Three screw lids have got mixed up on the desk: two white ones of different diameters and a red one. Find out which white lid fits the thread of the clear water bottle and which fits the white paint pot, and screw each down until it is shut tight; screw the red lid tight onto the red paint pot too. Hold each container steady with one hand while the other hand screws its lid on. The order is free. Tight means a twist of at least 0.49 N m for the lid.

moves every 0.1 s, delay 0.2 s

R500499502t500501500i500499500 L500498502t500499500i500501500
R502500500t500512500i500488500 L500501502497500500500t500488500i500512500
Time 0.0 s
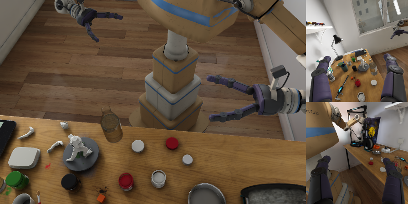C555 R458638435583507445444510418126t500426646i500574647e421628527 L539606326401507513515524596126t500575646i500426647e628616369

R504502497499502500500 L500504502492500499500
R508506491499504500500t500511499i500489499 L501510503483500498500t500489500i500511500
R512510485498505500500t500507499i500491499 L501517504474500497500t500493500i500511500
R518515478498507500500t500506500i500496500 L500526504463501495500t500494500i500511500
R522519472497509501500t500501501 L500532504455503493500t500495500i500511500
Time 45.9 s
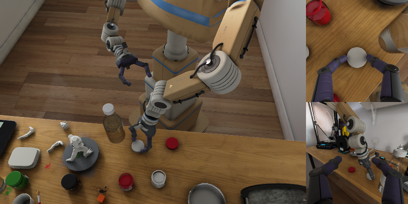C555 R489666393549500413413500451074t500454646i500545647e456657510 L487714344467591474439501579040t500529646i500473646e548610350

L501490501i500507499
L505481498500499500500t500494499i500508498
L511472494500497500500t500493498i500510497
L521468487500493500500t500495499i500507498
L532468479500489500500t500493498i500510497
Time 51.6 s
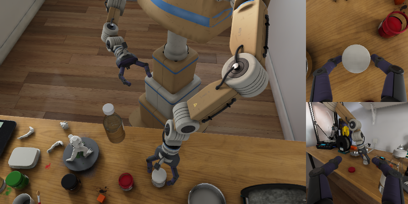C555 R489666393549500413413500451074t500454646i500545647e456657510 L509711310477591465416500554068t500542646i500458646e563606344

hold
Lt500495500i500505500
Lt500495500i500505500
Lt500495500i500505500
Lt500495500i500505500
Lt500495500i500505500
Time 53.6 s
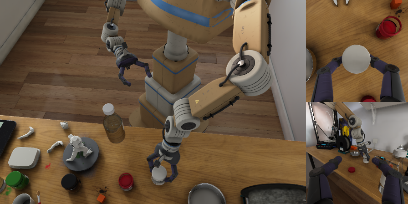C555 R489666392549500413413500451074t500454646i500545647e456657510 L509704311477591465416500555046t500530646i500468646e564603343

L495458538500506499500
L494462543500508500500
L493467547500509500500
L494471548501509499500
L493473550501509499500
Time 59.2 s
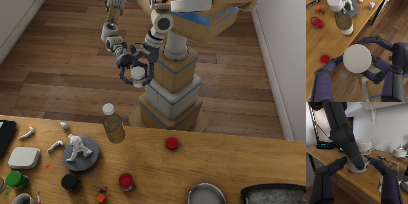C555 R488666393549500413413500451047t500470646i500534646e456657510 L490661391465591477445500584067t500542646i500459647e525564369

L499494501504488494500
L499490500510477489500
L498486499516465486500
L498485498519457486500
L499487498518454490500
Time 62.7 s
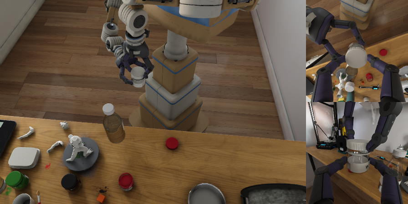C555 R488666393549500413413500451047t500470645i500534646e456657510 L489654391500600500591500459046t500530646i500468646e530563364

L501501501500513500500
L501500501500533500500
L501499501500549500500
L501499501500554500500e500491505
L501500501500555500500
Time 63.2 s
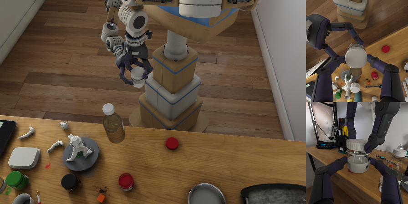C555 R488666393549500413413500451047t500470645i500534646e456657510 L489654391500600500574500433045t500529645i500468646e530562364

L502500501500556500500
L502499501500556500500
L502499501500555500500e499491507
L501500501500555500500
L501500501500556500500
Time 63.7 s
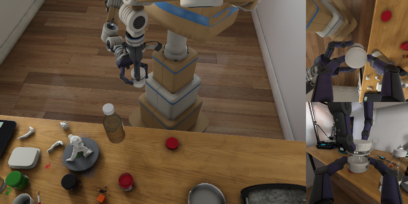C555 R489666393549500413413500451047t500470646i500534646e456657510 L489655391500600500492500400045t500529645i500468646e530559366

L502499501500557500500
L502499501500557500500e499492507
L502499501500556500500
L502500501500556500500
L502500501500556500500
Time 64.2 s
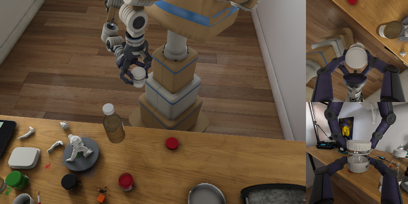C555 R489666393549500413413500451047t500470646i500534646e456657510 L489655391500600500407500462045t500530645i500468646e530553370

L502499500500556500500e498492510
L502499500500555500500
L502499500500556500500e499499503
L502500500499555500500
L501500500499556500500e498503499
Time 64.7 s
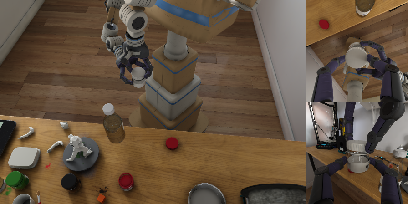C555 R489666393549500413413500451047t500470646i500534646e456657510 L489655391500600500414500550045t500530645i500468646e530550373

L501499500500544500500
L502499500500521499500
hold
L501499500499500500500
hold
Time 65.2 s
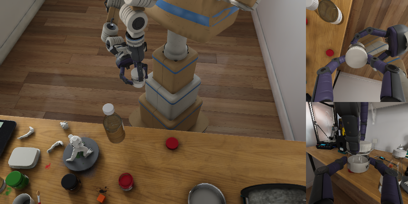C555 R489666393549500413413500451047t500470646i500534646e456657510 L489655391500600500476500597045t500530645i500468646e530550373

Lt500482494i500529491
Lt500499500i500501500
Lt500502500i500498500
Lt500503500i500496500
Lt500510500i500490500
Lt500512500i500490500
Li500494500
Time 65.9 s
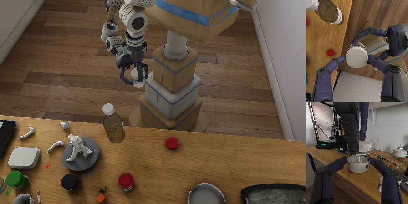C555 R488666393549500413413500451047t500470645i500534646e456657510 L489655391500600500476500597055t500535646i500464647e530550374

Lt500503500
L502499501499496502500
L502499501498488506500
L503499502496476510500
L503498503492463515500
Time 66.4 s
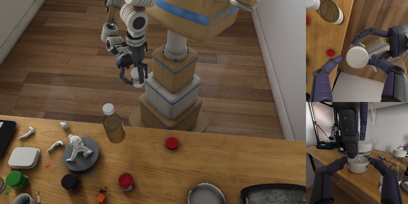C555 R488666393549500413413500451047t500470645i500534646e456657510 L489655391497600498469501595069t500543646i500458647e530550373

L502498503488456516500
L501499504485453516500
L501499505486458512500
L500499504489468508500
L500499502492480505500
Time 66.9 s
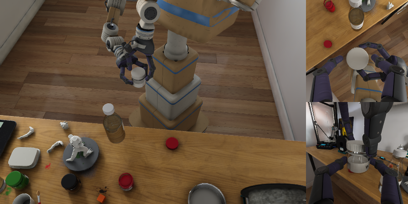C555 R489666393549500413413500451047t500470645i500534646e456657510 L489655391483594469413501549069t500543646i500458647e523549384

L502500501496491502500
hold
L502499500
hold
Lt500496500i500505500
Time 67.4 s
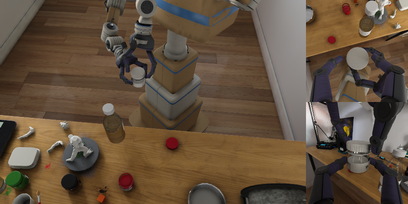C555 R488666393549500413413500451047t500470645i500534646e456657510 L489655392486590459405500532069t500543646i500458647e518551392

L500498501501501499500t500484498i500522496
L500498502t500495500i500505500
Lt500495500i500505500
Lt500494500i500509500
Lt500479495i500531491
Lt500468488i500546479
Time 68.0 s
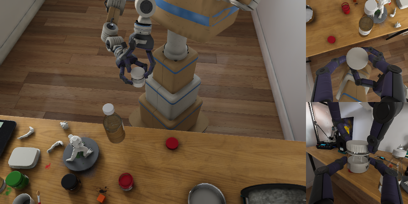C555 R488666393549500413413500451047t500470645i500534646e456657510 L489655392486591460406500533052t500535646i500466646e518550391

Lt500466486i500548475
L502499500500504500500t500464485i500550474
L502499500500510500500t500465486
L503499500500515501500
L503499500500517501500e507495492
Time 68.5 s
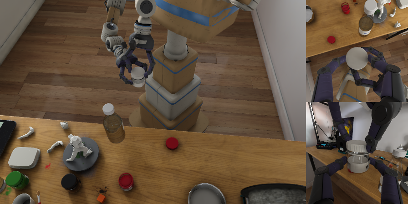C555 R488666393549500413413500451047t500470646i500534646e456657510 L489655392485591461407501537045t500531645i500469646e519550390

L503499500500518500500
L502499500500517500500
L502499500500517500500
L502499500500517500500
L502498500500517500500
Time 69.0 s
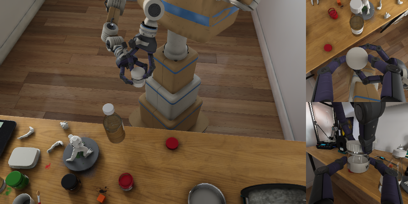C555 R488666393548500413413500452047t500470646i500534646e456657510 L489655392473591467422500563045t500531645i500469646e523549385

L502498500500517500500
L502499500500516500500
L502499500501512500500
L502499500501509500500
L502498500500508500500
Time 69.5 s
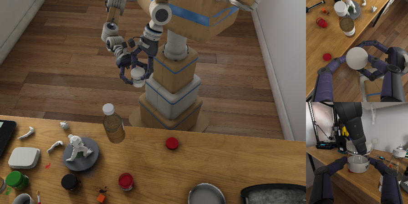C555 R488666393548500412412500452047t500470646i500534646e457657510 L489655392466591475442501582045t500531645i500469646e526549379

L501498501500508500500
L501499501500509500500
L501499501500509501500
L502498500500509501500e508501491
L502498500500508500500
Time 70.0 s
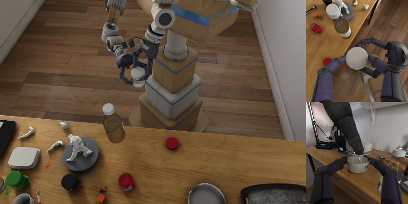C555 R488666393548500412412500452047t500470646i500533646e457657510 L489655391462591482457500590045t500531645i500469646e531550372

L501498501500506500500
L501499501500505500500
Ri500451476 L501498501499505500500
L501498501499505500500
L501498501500505500500
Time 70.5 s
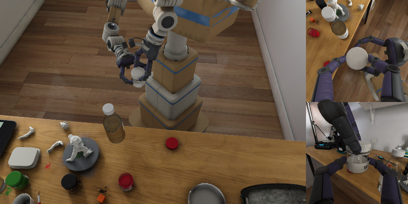C555 R488666393547500412412500453047t500469646i500532645e457657510 L489655391461591485464499593045t500531645i500470646e533550370

L501499501500505500500
L501499501500505500500
Rt500537484i500452478 L501498501500505500500
L501498501500506500500
L501498501499506500500
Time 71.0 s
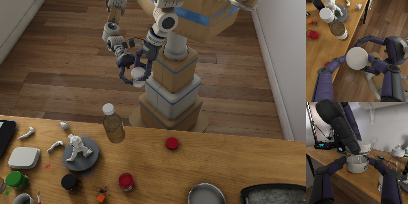C555 R488666392546500411411500454047t500468646i500532644e458657511 L489655391460591487468500595045t500531645i500470646e534551369

L501498501499506500500
hold
hold
Rt500529489i500462486
Rt500510498i500486498
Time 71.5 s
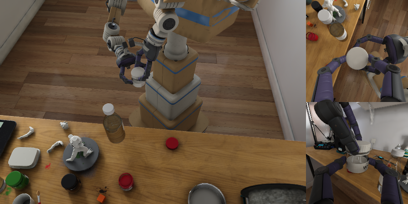C555 R488666392546500411411500454047t500468646i500532644e458657511 L489655391460591488472500596045t500532645i500470645e535551367

Rt500499500i500500501
Rt500497500i500503501
Rt500496500i500504501
Rt500487499i500513501 L500499502
Rt500487499i500515501
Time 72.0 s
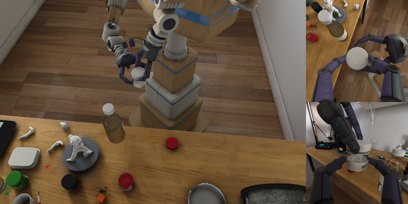C555 R489666393548500412412500452054t500464647i500535645e457657510 L489655391460591488474501596045t500532645i500470646e535551367

Rt500492499i500511501
Rt500499500i500502500
Ri500498500
hold
L503499499500498500500
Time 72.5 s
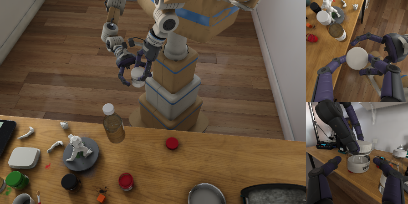C555 R489666393549500413413500451076t500454646i500547646e456657510 L489655391460591489474500597045t500532645i500470646e535551366

L504499495500496500500
L507498489
L510498484
L512499480e525509476
L513500478e528515473
L510501481500499500500
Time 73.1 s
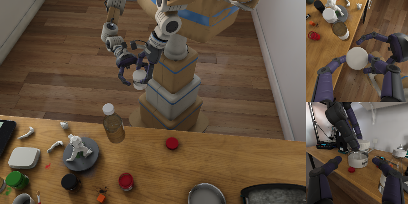C555 R488666393549500413413500451075t500454646i500546646e456657510 L492655387460591488471500596045t500532645i500470646e539552363

L506503486500497500500
L504508483500496500500e513519484
L505513475500494500500e519528479
L507518464500492500500e527535476
L509521458499491501500e530535479
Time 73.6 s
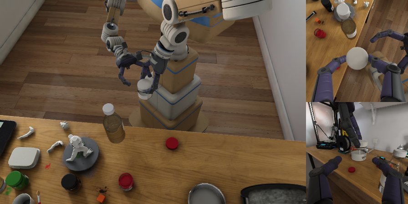C555 R489666393549500413413500451075t500454646i500546646e456657510 L496657376460591487468500595045t500532645i500470646e550559353

L510522455499490501500e533535482
L510523454499490500500e530531487
L511524453500489500500
L510524453499489500500
L509523453499490500500e517524496
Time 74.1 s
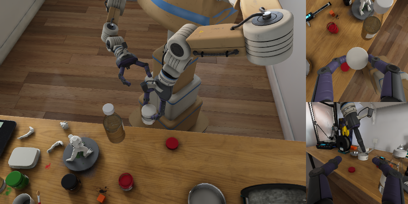C555 R489666392549500413413500451075t500454646i500546646e456657510 L500669354463591481453500588045t500532645i500470646e566577343

L509522455499490501500
L510523454500489501500
L509523456499490501500
L508524459499491500500
L506525464499492500500
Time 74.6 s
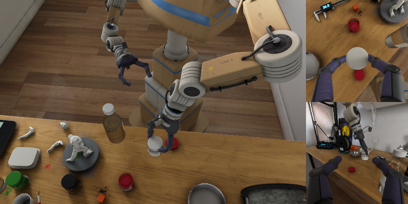C555 R489666392549500413413500451075t500454646i500546646e456657510 L506684326468591474436499576045t500532645i500470646e575589341

L504525474499494501500
L502524485499496501500
L501522493
L500519497
L500515499500499500500
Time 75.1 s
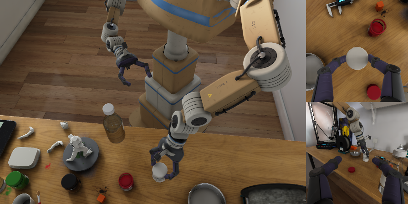C555 R489666392549500413413500451075t500454646i500546646e456657510 L510697311471591470428500569045t500532645i500470646e572597342

L500510501
L500504502
Lt500473491i500539484
Lt500490498i500515497
Lt500501500i500499500
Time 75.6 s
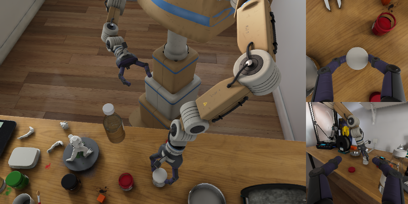C555 R489666393549500413413500451075t500454646i500546646e456657510 L510705309471591469427500568045t500532645i500470646e569602343

Lt500503500i500497500
L500499501t500505500i500496500
Lt500514500i500487500
Li500487500
Lt500508500i500490500
Lt500501500i500496500
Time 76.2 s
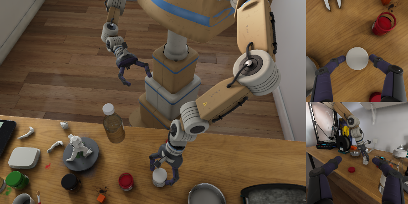C555 R489666392549500413413500451075t500454646i500546646e456657510 L510705309471591469427500568069t500544646i500458646e568602343

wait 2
L500495501
L500492501
L500486502
L501482502t500498500i500502500
L501483502t500499500i500501500
